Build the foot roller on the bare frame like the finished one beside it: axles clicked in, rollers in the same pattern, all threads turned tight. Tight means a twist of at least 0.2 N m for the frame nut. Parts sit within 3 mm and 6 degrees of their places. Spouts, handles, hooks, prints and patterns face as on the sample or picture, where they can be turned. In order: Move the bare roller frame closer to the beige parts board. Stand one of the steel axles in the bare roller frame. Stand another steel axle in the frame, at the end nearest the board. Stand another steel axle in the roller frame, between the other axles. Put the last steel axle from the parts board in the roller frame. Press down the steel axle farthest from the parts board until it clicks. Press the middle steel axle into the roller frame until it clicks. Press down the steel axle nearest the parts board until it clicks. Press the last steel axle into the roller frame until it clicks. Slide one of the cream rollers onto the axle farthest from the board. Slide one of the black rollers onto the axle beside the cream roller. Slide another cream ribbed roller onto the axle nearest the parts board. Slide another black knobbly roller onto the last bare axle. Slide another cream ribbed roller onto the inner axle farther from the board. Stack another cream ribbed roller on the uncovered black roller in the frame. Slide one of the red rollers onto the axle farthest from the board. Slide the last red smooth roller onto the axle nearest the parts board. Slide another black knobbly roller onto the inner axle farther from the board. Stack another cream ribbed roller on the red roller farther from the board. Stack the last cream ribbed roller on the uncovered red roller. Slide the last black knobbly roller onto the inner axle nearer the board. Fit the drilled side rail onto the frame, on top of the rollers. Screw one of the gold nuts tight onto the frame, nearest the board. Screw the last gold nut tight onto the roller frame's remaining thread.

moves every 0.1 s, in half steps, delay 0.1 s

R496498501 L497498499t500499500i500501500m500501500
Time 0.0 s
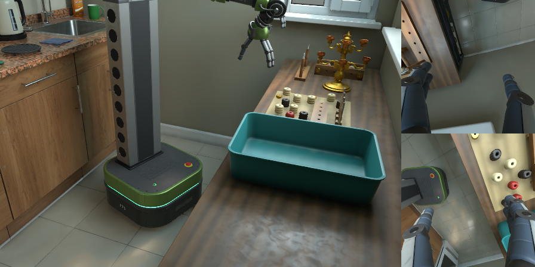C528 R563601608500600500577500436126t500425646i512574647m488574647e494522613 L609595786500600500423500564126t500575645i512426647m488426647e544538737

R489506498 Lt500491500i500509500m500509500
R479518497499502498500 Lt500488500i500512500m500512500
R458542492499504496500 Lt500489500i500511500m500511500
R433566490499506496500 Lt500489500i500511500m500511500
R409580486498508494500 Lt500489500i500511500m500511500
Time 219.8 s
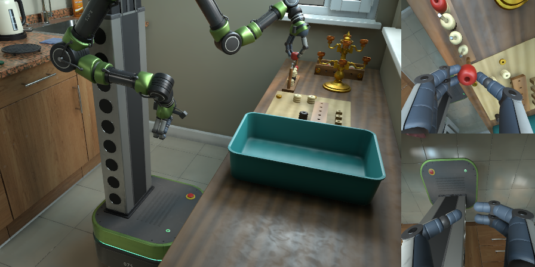C528 R473660546487599503472499404019t500481630i512518631m488517630e393586550 L619609670500600499566499425026t500522645i512479646m488479647e536593656

L501518512502486499500
hold
hold
L499498498
hold
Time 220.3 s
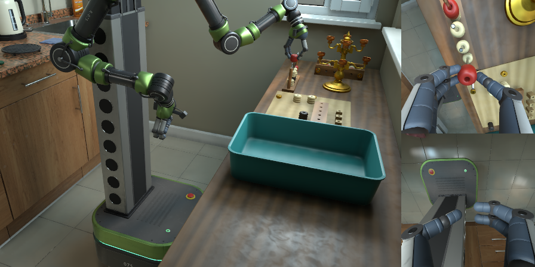C528 R473660546487599503472499404019t500481630i512518631m488517630e393586550 L620613675500600500574500433026t500522645i512479646m488479647e535594657

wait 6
L496498498
hold
hold
hold
L496502498
L495510496
L495518496
L496526498
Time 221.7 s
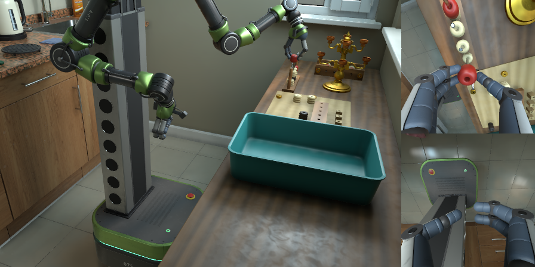C528 R473660546487599503472499404019t500481630i512518631m488517630e393586550 L620614675500600500574500433026t500522645i512479646m488479647e535594656

L497540499
L497556499
L497576499
L499586498
L496578498
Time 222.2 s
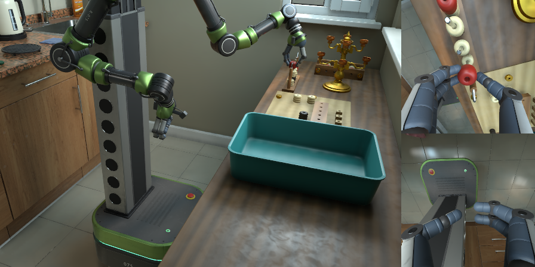C528 R473660546487599503472499404019t500481630i512518631m488517630e393586550 L620624675500600500574500433026t500522645i512479646m488479647e532596655

L496556498
L496530498
hold
hold
hold
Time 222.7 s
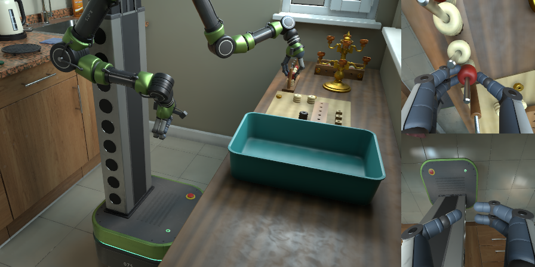C528 R473660546487599503472499404019t500481630i512518631m488517630e393586550 L620635675500600500574500433026t500522645i512479646m488479647e529598654

L499496498t500491497i500507498m500509497
L499494498t500497499i500502499m500503499
L499492498t500501500i500499500m500499500
L497490499t500502500i500498500m500498500
L497482499t500503500i500497500m500497500
L496468498500502500500t500504500i500496500m500496500
L498438497500506500500t500511500i500490500m500489500
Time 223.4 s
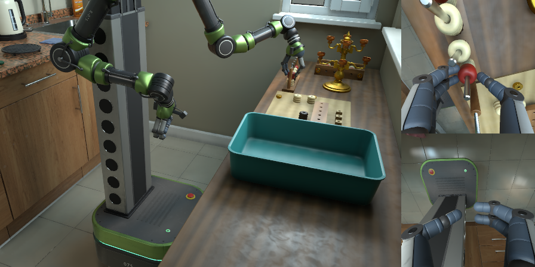C528 R473660546487599503472499404019t500481630i512518631m488517630e393586550 L620634675500600500574500433032t500525645i512476646m488476647e529598654

L496414491500512500500t500509500
L488414467500516500500
L479432440500518500500
L469466407500518500500
L463492388500518500500
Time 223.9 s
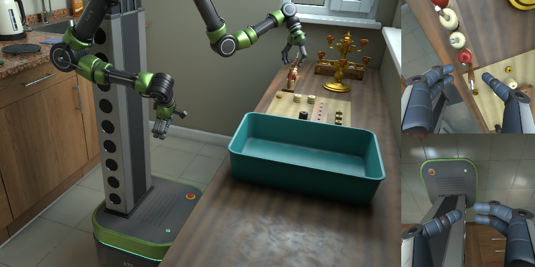C528 R473660546487599503472499404019t500481630i512518631m488517630e393586550 L618619669501600500567500426051t500534645i512467646m488466647e532596654

L460508375498518501500
L457512372498518501500
L456512370498518501500
L456514370500518500500
L457514372500518500500
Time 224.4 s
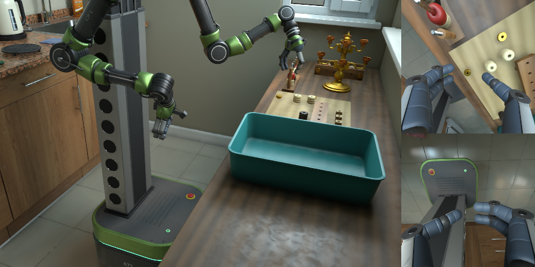C528 R473660546487599503472499404019t500481630i512518631m488517630e393586550 L609620642500600500557500418052t500534645i512467646m488466647e523601644

L457514372500518500500
L457512372498518501500
L457512372498518501500
L457514372498518501500
L459512374498518501500
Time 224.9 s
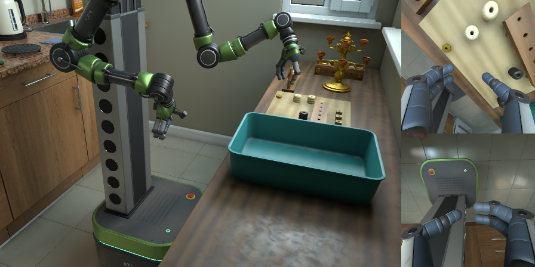C528 R473660546487599503472499404019t500481630i512518631m488517630e393586550 L600623615500600500545500411052t500534645i512467646m488466647e515605636

L459514374498516501500
L459512374498518501500
L457514372499518498500
L456514373499518498500
L456514373499518498500
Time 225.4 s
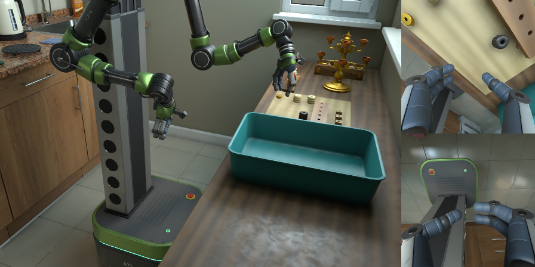C528 R472660546487599503472499404019t500481630i512518631m488517630e393586550 L591627588500600500533501406052t500534645i512467646m488466647e511605631

L458516376498518501500
L463528388498518501500
L469544407498516501500
L480550441497512499500
L488546472497508499500
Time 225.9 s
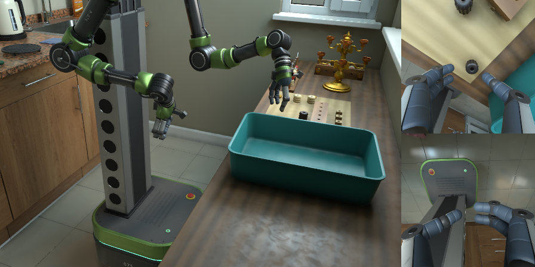C528 R472660545487599503472499404019t500481630i512518631m488517630e393586550 L582633564500600501521501402052t500534645i512467646m488466647e510605625

L494530492
L497514499500502500500
hold
hold
hold
hold
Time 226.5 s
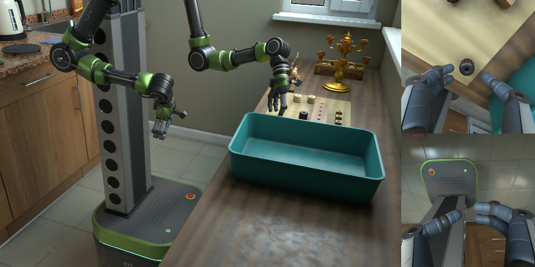C528 R472660546487599503472499404019t500481630i512518631m488517630e393586550 L581638562500600500518500402052t500534645i512467646m488466647e509605624

L501498502
hold
hold
L499500503
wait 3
L498520501t500497500i500504500m500505499
L498540501499500498500t500496500
L498548501t500496501i500505501m500505500
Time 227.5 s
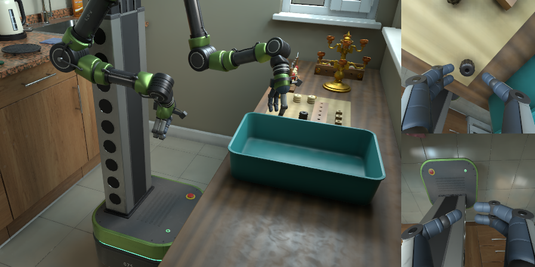C528 R472660546488599503472499404019t500481630i512518631m488517630e393586550 L582638562500600500518500402051t500534645i512467646m488466647e509605625

L498538501t500496500i500505500m500504500
L498522501t500496500i500505500m500504500
Lt500495500i500505500m500505500
Lt500495500i500505500m500505500
Lt500495500i500505500m500504500
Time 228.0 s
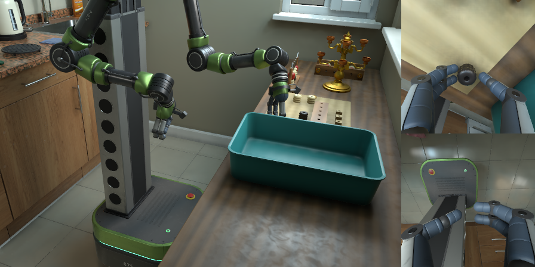C528 R472660546488599503472499404019t500481630i512518631m488517630e393586550 L582646562500600500518500402037t500528645i512474647m488473646e507606626

Lt500495500i500505500m500504500
Lt500498500i500505500m500505500
Lt500499500i500501500m500501500
Lt500494498i500504498m500503499
Lt500489496i500507497m500506498
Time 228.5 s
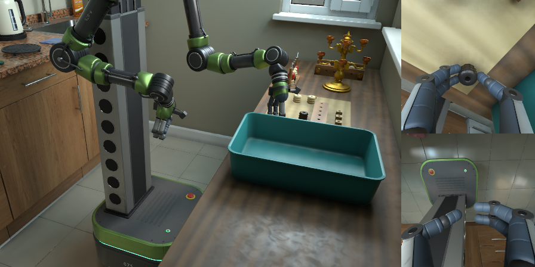C528 R472660546488599503472499404019t500481630i512518631m488517630e393586550 L582646562500600500518500402030t500524646i512478647m488478647e507606626

Lt500486495i500510496m500509497
Lt500488496
Li500511497m500509497
hold
L501496502
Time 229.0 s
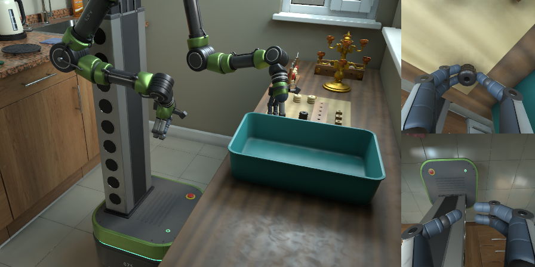C528 R472660546488599503472499404019t500481630i512518631m488517630e393586550 L582646562500600500518500402027t500522645i512479646m488478646e507606626

L501484502
L504468507498496501500
L518450524500490500500
L537440548500486500500
L559446574500482500500
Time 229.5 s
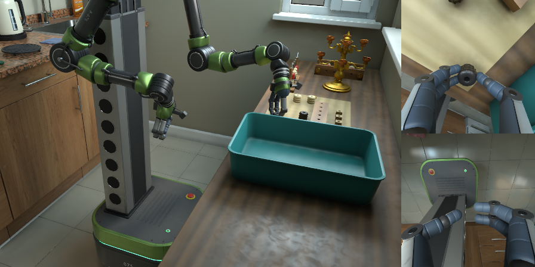C528 R472660546488599503472500404019t500481630i512518631m488517630e393586550 L584640564500600499522499402027t500522645i512479646m488478646e508605626

L574458592500480500500
L582470601500480500500
L585474605500480500500
L585474605500480500500
L583474606502480499500
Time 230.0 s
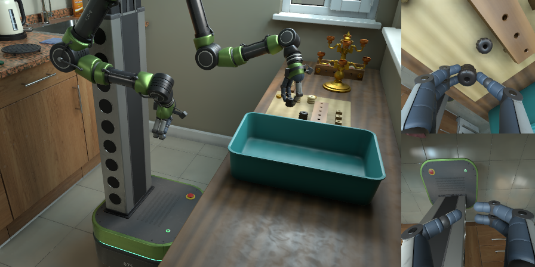C528 R473660546488599503472499404019t500481630i512518631m488517630e393586550 L600632583500600499535499406027t500522645i512479646m488478646e515604627

L581474607502480499500
L576472610502480499500
L570472615500480500500
L562472617502478499500
L555472622502478499500
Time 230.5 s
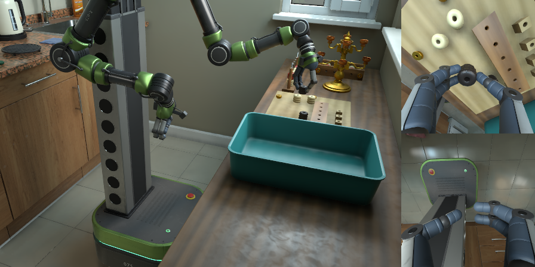C528 R473660546487599503472499404019t500481630i512518631m488517630e393586550 L617627606500600499549499413027t500522645i512479646m488478646e527600632

L548472625502478499500
L540472627500480500500
L531472629500480500500
L520472631500480500500
L514472633502478499500
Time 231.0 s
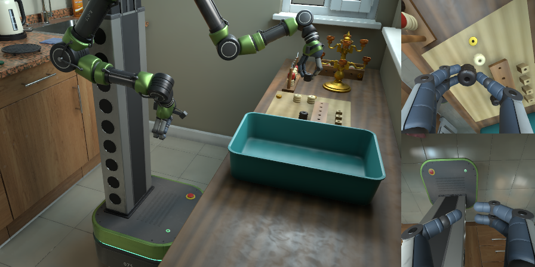C528 R473660546487599503472499404019t500481630i512518631m488517630e393586550 L628622633500600499562499421027t500522645i512479646m488478646e535596640

L507472635502478499500
L501472634502480499500
L494474634502480499500
L491474634502480499500
L488474633500480500500
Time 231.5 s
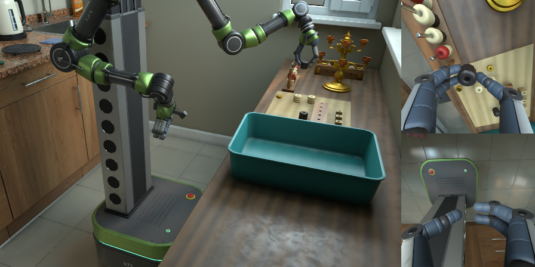C528 R473660546487599503472499404019t500481630i512518631m488517630e393586550 L629616662501600499573499432027t500522645i512479646m488478646e539593651

L488472633501480502500
L489474630501482502500
L490480622503482501500
L492494592502484499500
L494506562502486499500
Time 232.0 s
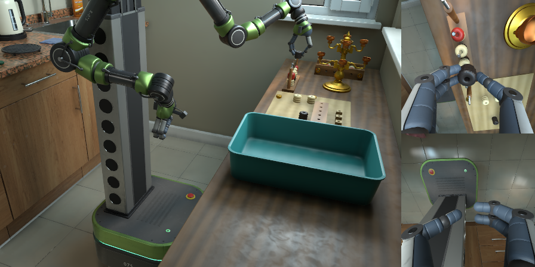C528 R473660546487599503472499404019t500481630i512518631m488517630e393586550 L628612690500600499582500443027t500522645i512479646m488478646e542588663

L496508529
hold
hold
hold
hold
hold
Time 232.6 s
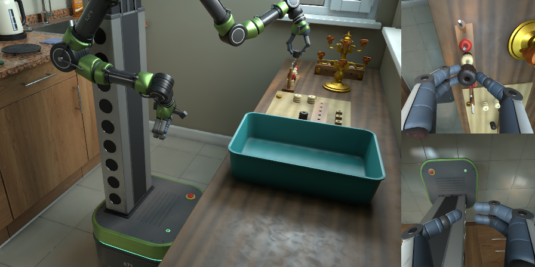C528 R473660546487599503472499404019t500481630i512518631m488517630e393586550 L628613696500600500585500447027t500522645i512479646m488478646e542587666

L498498497
L497496495
hold
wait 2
L497498499
hold
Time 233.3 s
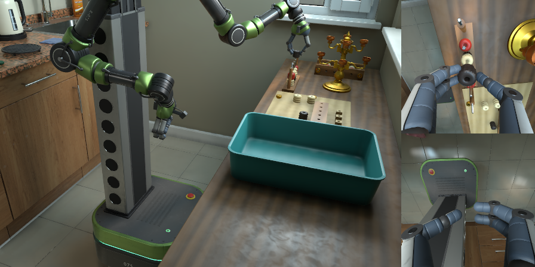C528 R473660546487599503472499404019t500481630i512518631m488517630e393586550 L628613695500600500585500447027t500522645i512479646m488478646e542587666

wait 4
L497502499
L496510501
L496520501
L496528501
L497542499
L497554499
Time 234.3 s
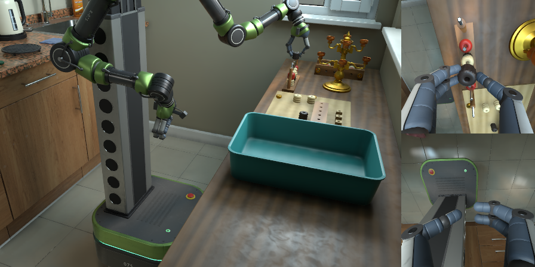C528 R473660546487599503472499404019t500481630i512518631m488517630e393586550 L627616696500600500585500447027t500522645i512479646m488478646e541588665

L499554498
L499544498
L498526497
hold
hold
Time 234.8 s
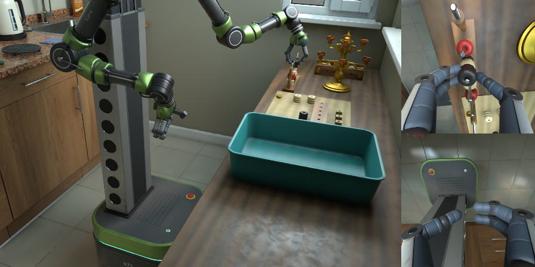C528 R473660546487599503472499404019t500481630i512518631m488517630e393586550 L628626696500600500585500447027t500522645i512479646m488478646e539589664

hold
L497496499t500492498i500508498m500507498
L497494499t500497499i500503499m500503499
L497492499t500501500i500499500m500499500
L497488499t500502500i500498500m500498500
L499482498t500503500i500497500m500497500
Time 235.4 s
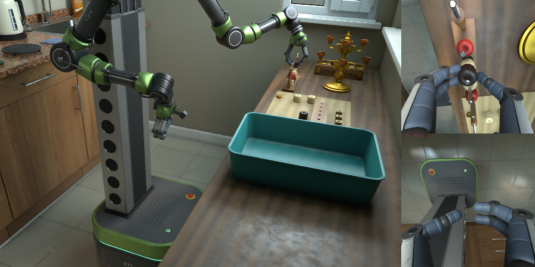C528 R473660546487599503472499404019t500481630i512518631m488517630e393586550 L627626696500600500585500447029t500523645i512478647m488478646e539589664

L497470495500502500500t500504500i500496500m500496500
L495444479500506500500t500510500i500490500m500490500
L493422457500510500500
L489418423500514500500i500493500
L486432396500514500500
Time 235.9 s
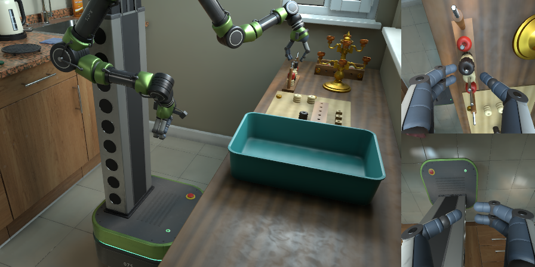C528 R473660546487599503472499404019t500481630i512518631m488517630e393586550 L627619693500600500583500445046t500532645i512469647m488469646e540589664

L484454376500512500500t500501501
L484470369498510501500
L482482365498510501500
L482492365498510501500
L482502365500510500500
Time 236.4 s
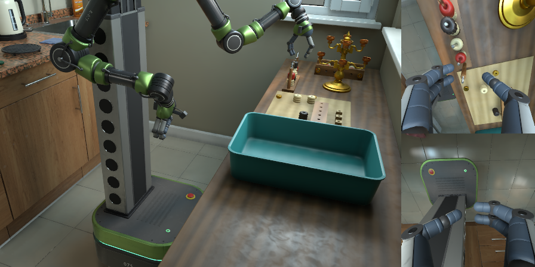C528 R473660546487599503472499404019t500481630i512518631m488517630e393586550 L624609668500600500578500437052t500535646i512466647m488466646e538593654

L482512365500510500500
L481528368500512500500
L483544374498512501500
L486566389497514499500
L486588408498514501500
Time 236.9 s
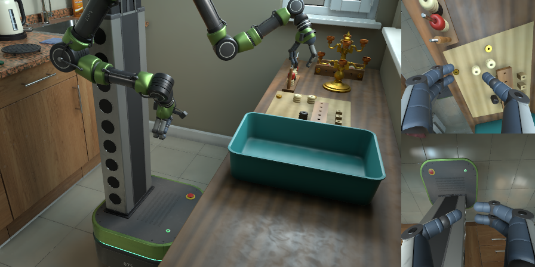C528 R473660546487599503472499404019t500481630i512518631m488517630e393586550 L620612640500600500573500431052t500535646i512466647m488466646e532598643

L489604433500514500500
L492610455500512500500
L494592477499508498500
L498568489499506498500
L499536498
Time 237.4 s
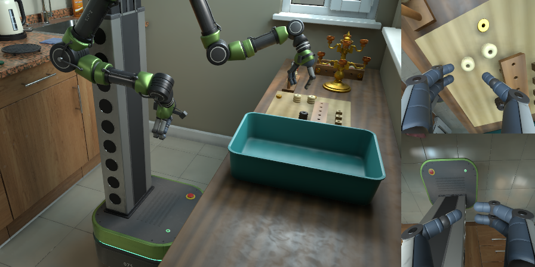C528 R473660546487599503472499404019t500481630i512518631m488517630e393586550 L618633626499600500566500425052t500535646i512466647m488466646e524601638

hold
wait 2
L497498499
hold
L497510499t500494500i500505500m500505500
L498530501
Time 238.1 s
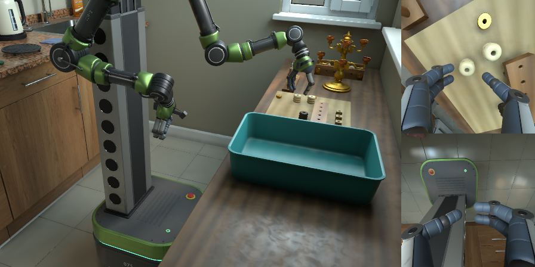C528 R473660546487599503472499404019t500481630i512518631m488517630e393586550 L618638626500600500565500424052t500535646i512466647m488466646e523602638

L498544501t500494500i500505500
L498542501t500494500i500505500m500505500
L497530499t500494500i500505500m500505500
Lt500494500i500505500
Lt500494500i500505500m500504500
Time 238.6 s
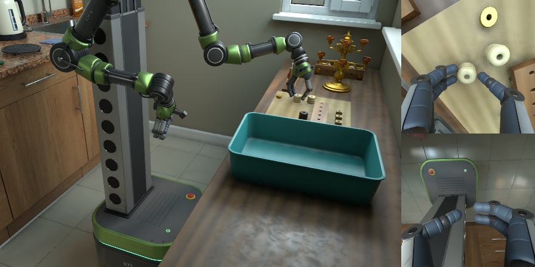C528 R473660546487599503472499404019t500481630i512518631m488517630e393586550 L618645626500600500565500424036t500526646i512473647m488473646e521602638

Lt500494500i500505500m500504500
L500498500t500499500i500501500m500504501
Lt500498499m500499500
L500490500t500493497i500505498m500503499
L498476501500498500500t500487495i500509497m500507497
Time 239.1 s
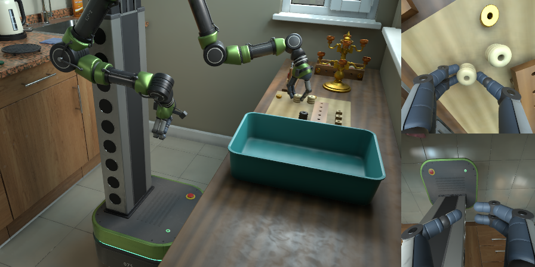C528 R473660546487599503472499404019t500481630i512518631m488517630e393586550 L618646626500600500565500424029t500522646i512476647m488476647e521602638

L499446506500496500500t500485495i500512497m500510497
L500414514500492500500t500487496i500512497m500510497
L504388531500488500500
L506382552500486500500
L509390574500486500500
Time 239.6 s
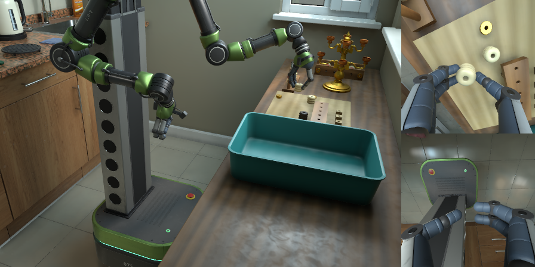C528 R473660546487599503472499404019t500481630i512518631m488517630e393586550 L618631629500600500569500427026t500519645i512476647m488477646e523602638

L513406595500486500500
L515424613500486500500
L517442626500486500500
L517460633500488500500
L518474635500490500500
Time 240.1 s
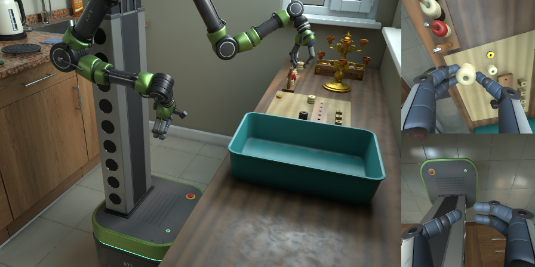C528 R473660546487599503472499404019t500481630i512518631m488517630e393586550 L622614651500600499576499435026t500519645i512476647m488477646e532597645

L518484638501492502500
L518490638501492502500
L518494638502492499500
L518496638502492499500
L518498635502492499500
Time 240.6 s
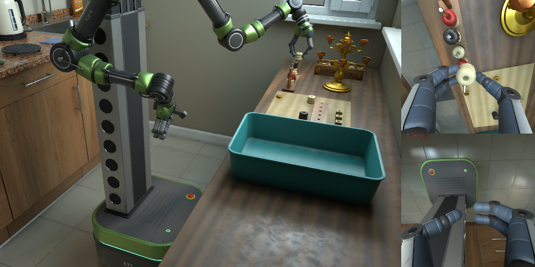C528 R473660546487599503472499404019t500481630i512518631m488517630e393586550 L627611680500600499580500440026t500519645i512476647m488477646e540590658

L517500633502490499500
L514504614502490499500
L510508583502488499500
L505508547
L502504521502494499500
